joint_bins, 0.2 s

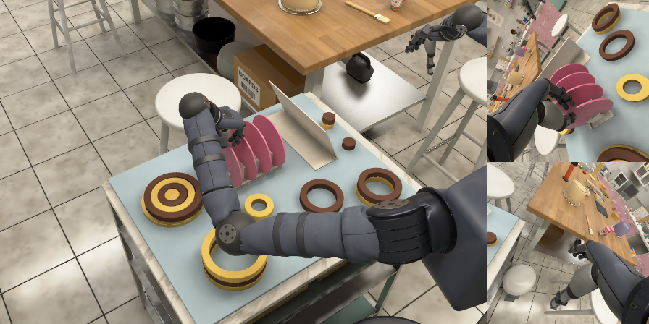R joints 85 43 -70 87 -120 79 -138, 660 -230 262, 0 0 -100, 100 0 0, 96, tips 15 -12 123, 21 106 124, 4 106 125, -13 107 122, -28 104 102. L joints 48 52 -18 77 87 -93 -70, 574 398 188, 19 5 -98, -26 97 0, 11, tips 15 -33 124, 24 -59 126, 6 -59 126, -10 -40 66, -21 -39 60. Torso joints 685. Base. Camera -323 652 1128, 64 -21 -74, -31 -95 0

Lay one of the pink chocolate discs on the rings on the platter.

128 128 128 128 128 128 128 255 128 128 128 128 128 128 128 128 128 128 128 128 128 128 128 124 127 128 126 127 132 125 8 128 126 128 128 132 128 128 130 128 128 128 128 128 128 128 128 128 128 128
